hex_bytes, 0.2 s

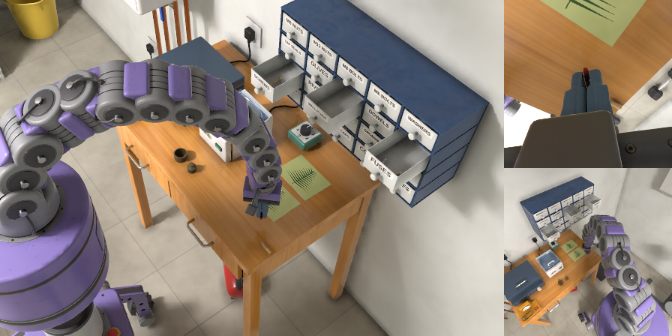R 44 1319 873, 1 100 1, 99 -1 -15, 6. Base. Camera 2164, 1 79 61, 100 -1 0

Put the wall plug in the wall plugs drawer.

7FD8047DC800800800EC6800800800
